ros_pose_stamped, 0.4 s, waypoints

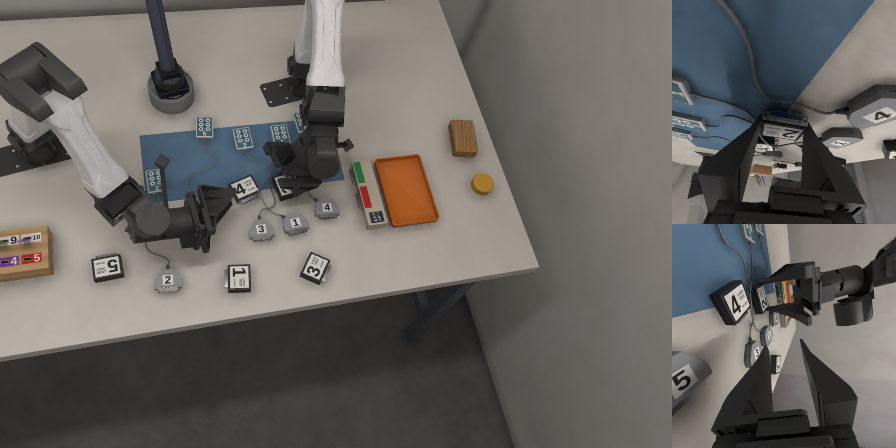R 333 20 890, 9 97 -21, -4 22 98, 41. L 307 174 819, 0 -47 -88, 100 0 0, 55. Camera 887 -165 1984, -35 30 -89, 39 91 15
right_pose: {position: {x: 0.3327, y: 0.0196, z: 0.8897}, orientation: {x: 0.011, y: 0.779, z: 0.625, w: 0.046}}
right_gripper: {position: 0.0410}
left_pose: {position: {x: 0.3070, y: 0.1743, z: 0.8188}, orientation: {x: 0.684, y: 0.688, z: -0.171, w: 0.171}}
left_gripper: {position: 0.0546}

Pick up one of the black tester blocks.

right_pose: {position: {x: 0.3327, y: 0.0195, z: 0.8896}, orientation: {x: 0.011, y: 0.779, z: 0.625, w: 0.047}}
left_pose: {position: {x: 0.3035, y: 0.1733, z: 0.8243}, orientation: {x: 0.683, y: 0.690, z: -0.174, w: 0.164}}
left_gripper: {position: 0.0442}
